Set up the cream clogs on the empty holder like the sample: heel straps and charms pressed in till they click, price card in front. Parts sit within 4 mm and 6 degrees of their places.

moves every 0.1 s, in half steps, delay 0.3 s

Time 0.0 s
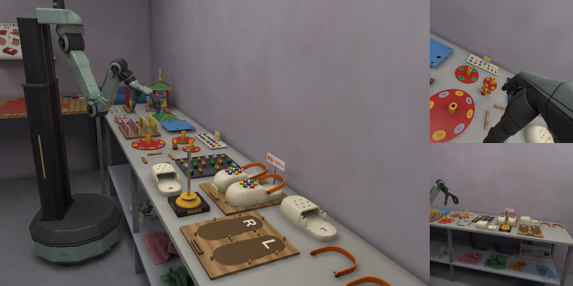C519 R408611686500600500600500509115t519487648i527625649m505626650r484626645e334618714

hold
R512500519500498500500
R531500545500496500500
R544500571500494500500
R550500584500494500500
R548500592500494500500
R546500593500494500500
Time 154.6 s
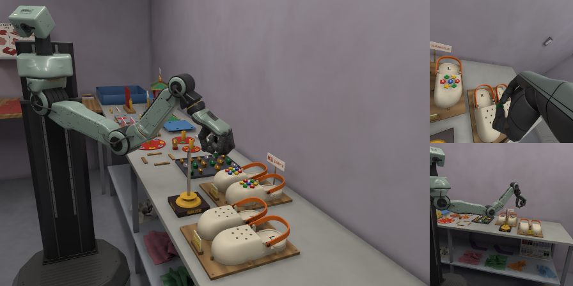C519 R504606508500600500593500464004t523539629i525569631m508554578r487550569e418607543

hold
R500500500
Rt500505498
hold
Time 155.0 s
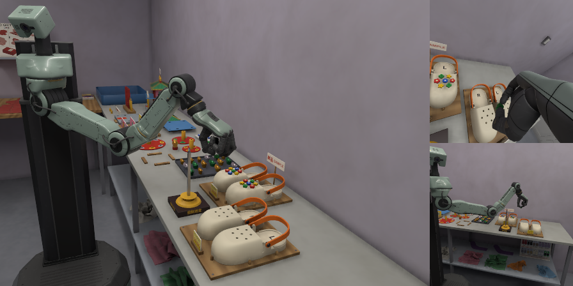C519 R505605507500600500593500464004t523539629i525569631m508554578r487550569e419607541

hold
hold
hold
R509532486
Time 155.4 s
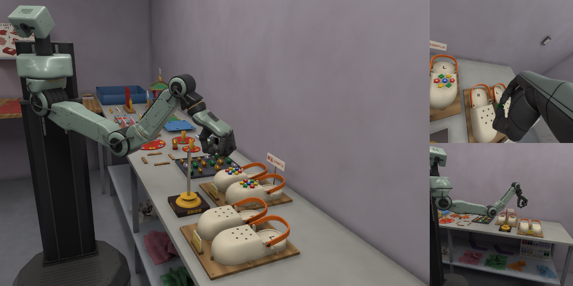C519 R505605507500600500593500464004t523539629i525569631m508554578r487550569e419607541

R516566471
R522586464500502500500
R524590462
R522594466
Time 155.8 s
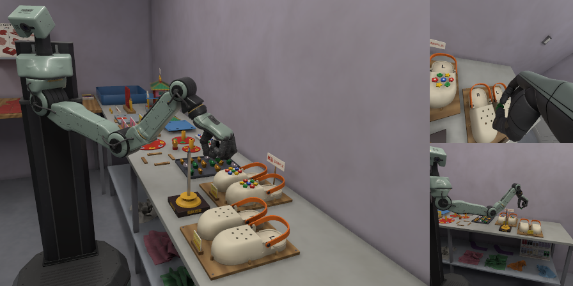C519 R506613504500600500593500464004t523539629i525569631m508554578r487550569e417610541

R517592469
R511588478
R507580487500502498500
R503562495
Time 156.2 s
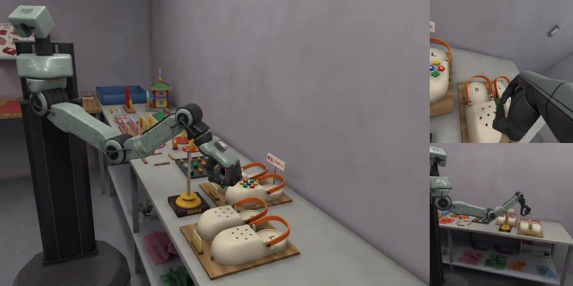C519 R511633496499600500593501464004t523539629i525569631m508554578r487550569e415615539

R502542498
R500520500498500500500
hold
R500498500
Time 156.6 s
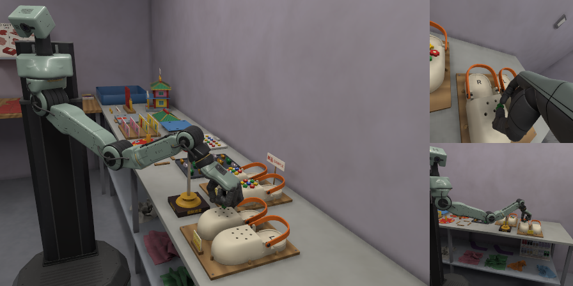C519 R512647494500600500593500463004t523539629i525569631m508554578r487550569e412621540

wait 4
R498498498
hold
hold
hold
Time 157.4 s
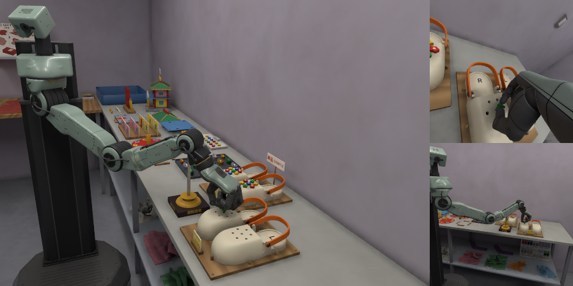C519 R512648494500600500593500463004t523539629i525569631m508554578r487550569e412621540

R500500502500498500500
R500502502500494500500
R500502502500494500500
R500500502500496498500
R500500502500496498500
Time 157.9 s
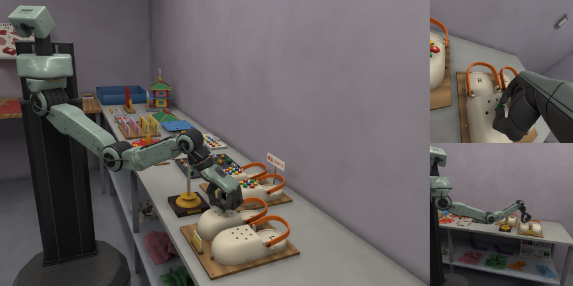C519 R512648494500600500594500465004t523539629i525569631m508554578r487550569e412621540

hold
R500506500
R500510500
R500508500
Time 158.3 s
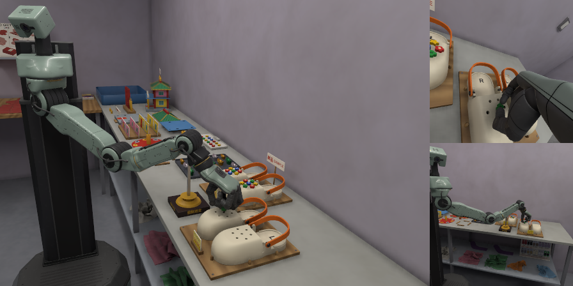C519 R512648495501600500595499467004t523539629i525569631m508554578r487550569e412622540

Rt499504497
hold
hold
hold
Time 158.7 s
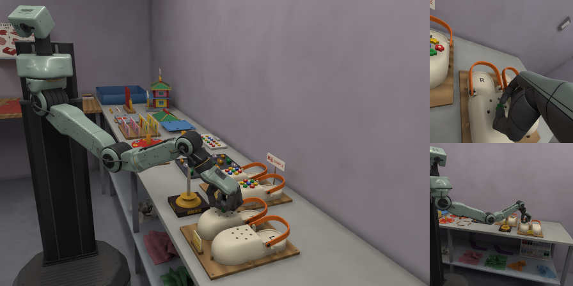C519 R512649495501600500595499467004t522539629i525569631m508554578r487550569e412622540

hold
R498502500
R498504500t501504499i500497499
Rt500501500i500499500
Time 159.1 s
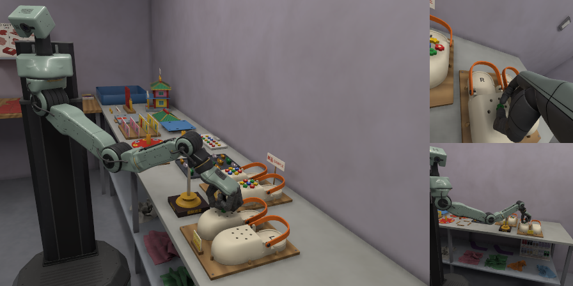C519 R512650495501600500595499467004t521538628i525569631m508554578r487550569e412622540

Rt500499500i500501500
R500500500
Rt500498500i500501500
Rt500496500i499506500m500499504r500499504
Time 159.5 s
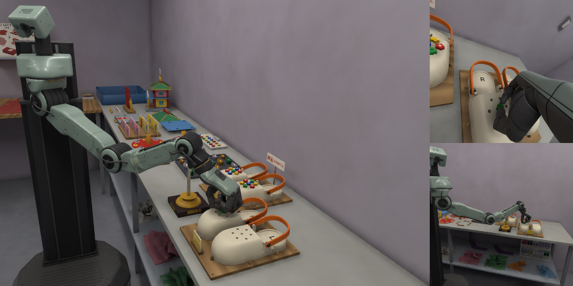C519 R512650495501600500594499467004t522539629i524569631m508554578r487550569e411623540

Ri499507499m500500507r500499506
Rt500498500m500500507r500498507
R500494500m500500506r500499506
R500466500t501499500i500503500m500499505r500499505
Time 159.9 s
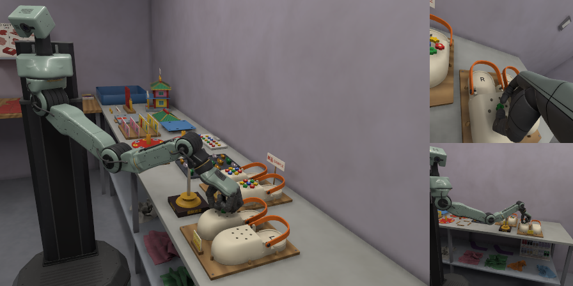C519 R512650495501600500594499467009t521535628i524575631m508553582r487549572e411623540

R498434502500502500500r500500503
R492412507500508500500
R485404511500512502500
R480404516502516502500
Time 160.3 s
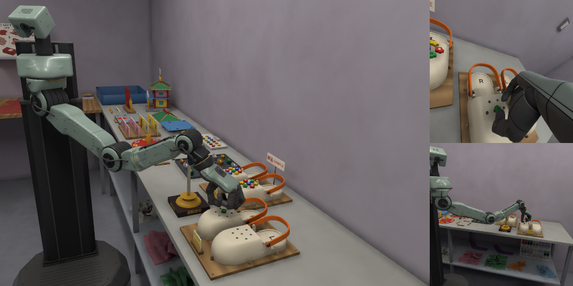C519 R512643495501600500594499467012t522534628i524579630m508552589r487548579e413620539

R475406519502522500500
R471410522500528500500
R470416526500528502500
R473432523500524502500
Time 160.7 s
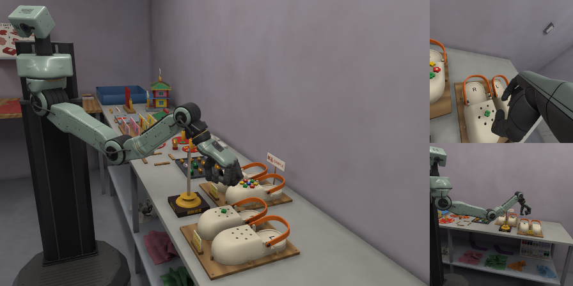C519 R508622498501600500589499455013t522534628i524579630m508552589r487548579e416614540

R480448516502520502500
R490472510
R497492504500502502500
hold
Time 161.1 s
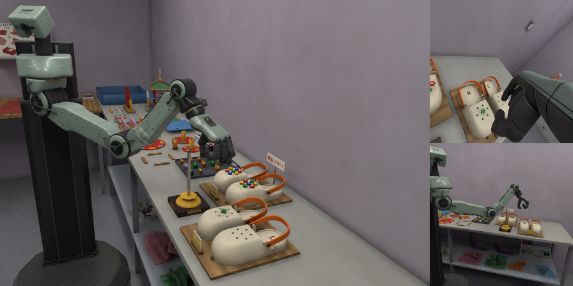C519 R502606503501600500579499439013t522534628i524579630m508552589r487548579e419609544

hold
hold
B494500501
B484500504
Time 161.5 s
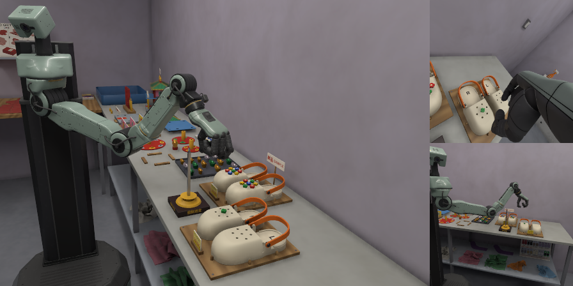C519 R502605503500600500578500438013t522534628i524579630m508552589r487548579e420608544

B473500507
R496494507 B464500510
B456499511
B449499513
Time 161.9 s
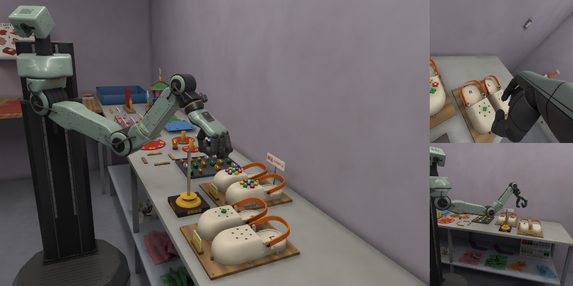C519 R500606510500600500579500439013t522534628i524579630m508552589r487548579e417608551

B445499512
B444499512
B445499512
B448499511
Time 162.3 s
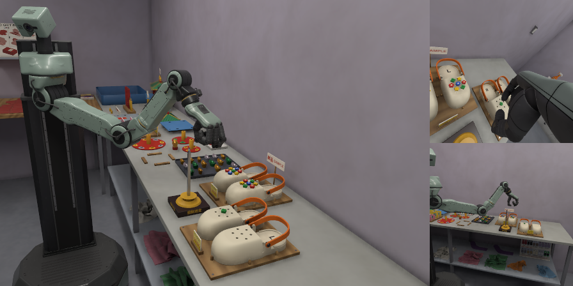C519 R494605537500600500581500442013t522534628i524579630m508552589r487548579e410608575

B454500510
B461500508
B470500508
B481500506
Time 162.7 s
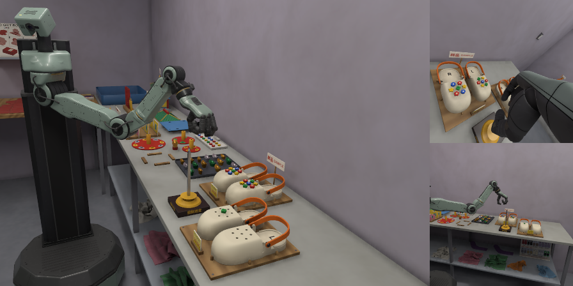C519 R487605565500600500583500445013t522534628i524579630m508552589r487548579e402608599

B492500503
B498500504
B500500510
B501500519
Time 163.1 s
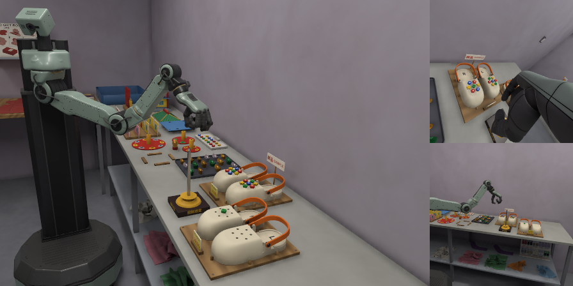C519 R484605577500600499584499446013t522534628i524579630m508552589r487548579e398608609

B500500528
R501500504 B500500536
B500500543
R502500502 B500500550
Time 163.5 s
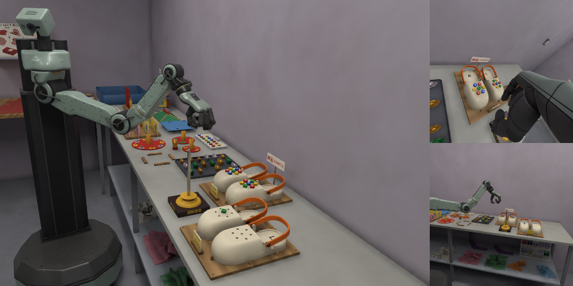C519 R488605587500600500587500451013t522534628i524579630m508552589r487548579e401608614

B500500555
B500500559
B500500562
B500500563
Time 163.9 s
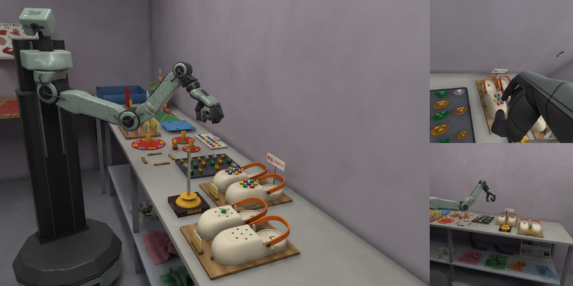C519 R497605617500600500593500464013t522534628i524579630m508552589r487548579e406608631

B500500563
B500500563
B500500562
B500500559
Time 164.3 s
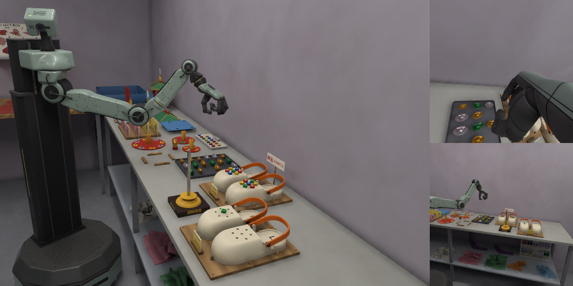C519 R502605657500600500599500483013t522534628i524579630m508552589r487548579e410608653

B500500554
B500500548
B500500542
B500500535
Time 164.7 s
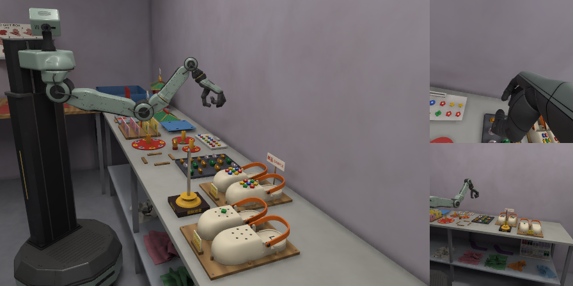C519 R498605695500600500600500502013t522534628i524579630m508552589r487548579e409608674

B500500528
B500500519
R501500496 B500500510
R501500494
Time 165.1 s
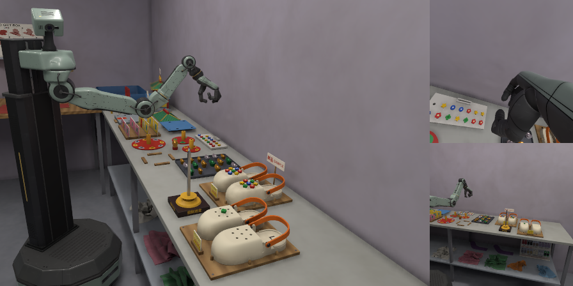C519 R493605718500600500599500513013t522534628i524579630m508552589r487548579e406608687

hold
hold
hold
R509536504500508500500
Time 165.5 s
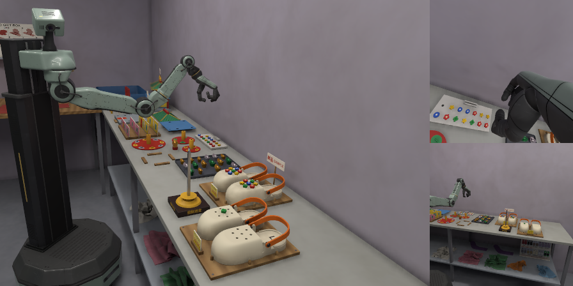C519 R492605721500600500599500515013t522534628i524579630m508552589r487548579e406608689

R519574508500516500500
R522596511500520500500
R524600511500522500500
R524602511500522500500
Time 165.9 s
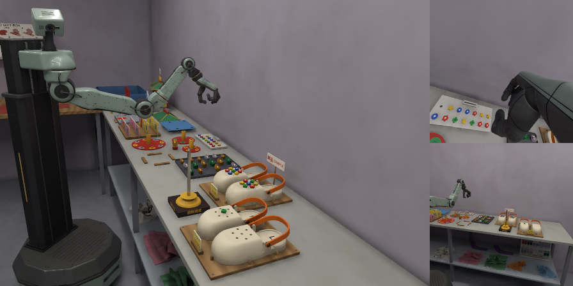C519 R494613721500600500600500509013t522534628i524579630m508552589r487548579e404612689

R522602511500522498500
R522604511500520498500
R518604510498518500500
R513594507498514498500
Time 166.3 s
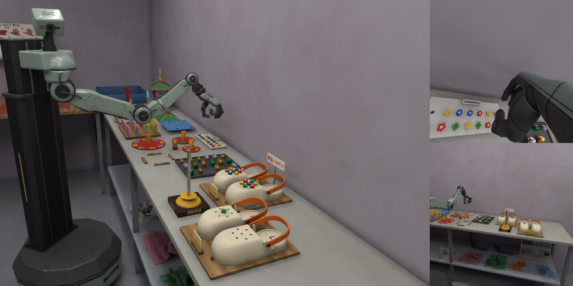C519 R500636724500600500600500492013t522534628i524579630m508552589r487548579e401620691

R507584504500508498500
R504564501
R502544500
R500522500
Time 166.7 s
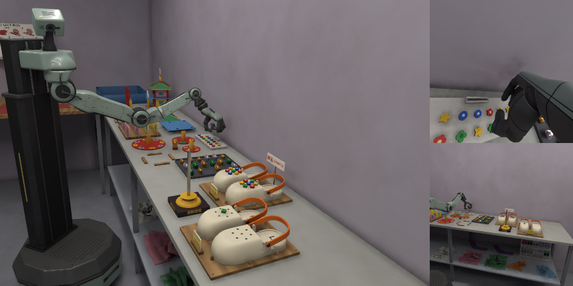C519 R503657725500600500598500481013t522534628i524579630m508552589r487548579e398625692

hold
R498498500
hold
hold
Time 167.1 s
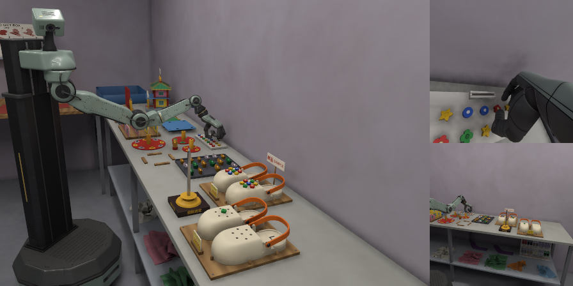C519 R503663726500600500598500481013t522534628i524579630m508552589r487548579e397627691

hold
R500500500
R500502500
R500508500
R500514500
R500516500
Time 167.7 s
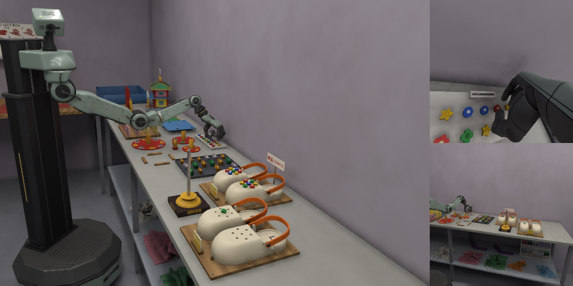C519 R503663726500600500598500481013t522534628i524579630m508552589r487548579e397627691

R500516500
hold
hold
Rt500501500i500498500
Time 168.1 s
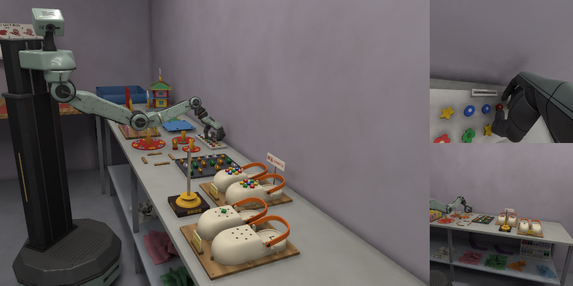C519 R503667726500600500598500481013t522534628i524579630m508552589r487548579e396628691

Rt500505500i500495500
hold
Ri501495500
Ri501495500
Ri501495500
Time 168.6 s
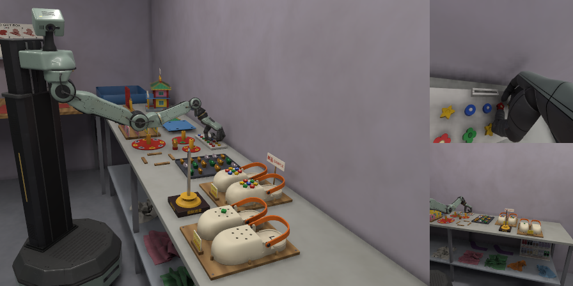C519 R503667726500600500598500481009t522536628i524576630m508552589r487548579e396629691

Rt500501500i500495500
Rt500499499i500499499
Rt500502498i500498498m500500497r500500497
R500502500m500500496r500500496
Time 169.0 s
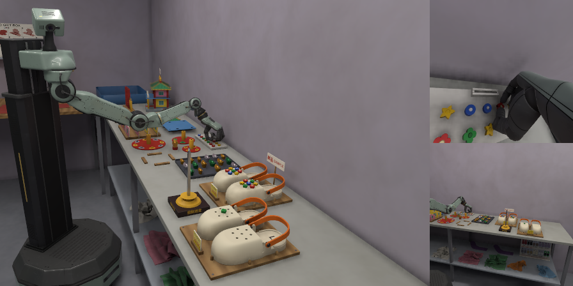C519 R503667726500600500598500481004t522538629i524571631m508552589r487548579e396628691

R500500500t500504499i500497499
R500492500m500500496r500500497
R500484500t501504499m500500496r500500497
R500472500m500500496r500500497
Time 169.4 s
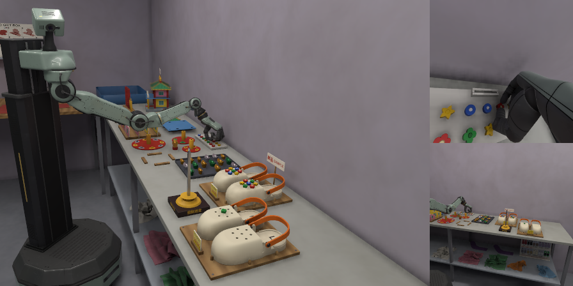C519 R503667726500600500598500481004t522538628i524570630m508552586r487548576e396628691

R500468500t501504499i501496499m500500496r500501497
R500478500
Rm500501497r500501498
hold
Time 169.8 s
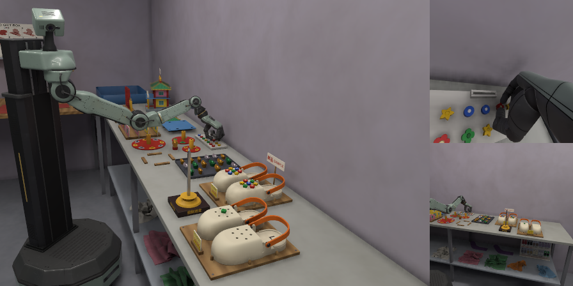C519 R503663726500600500598500481004t522538628i524571631m508552581r487548573e397627691

Rr500501498
R498494500
R498466500
R496438499500498500500
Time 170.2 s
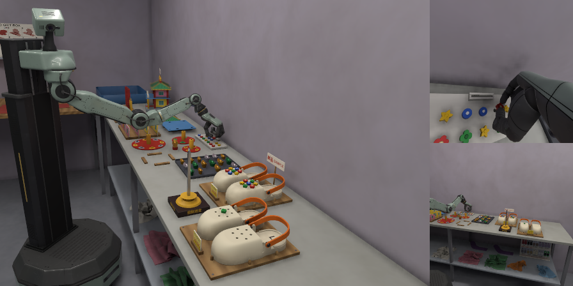C519 R503661726500600500598500481004t523538629i525570631m508553578r487550570e397626691

R492414498500494500500
R486406497500490500500
R482402496500484500500
R477406495500480502500
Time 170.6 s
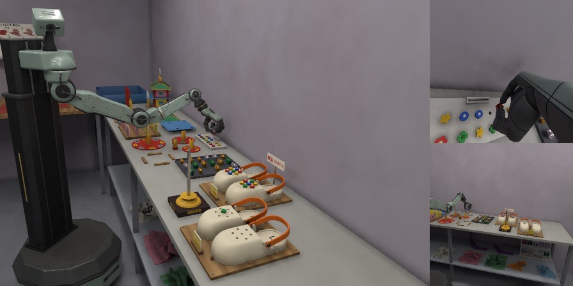C519 R502649726501600500599499483004t523538629i525570631m508553578r487550569e399623692

R474406497500478502500
R472406496500476502500
R470408496500476502500
R473414494500476502500
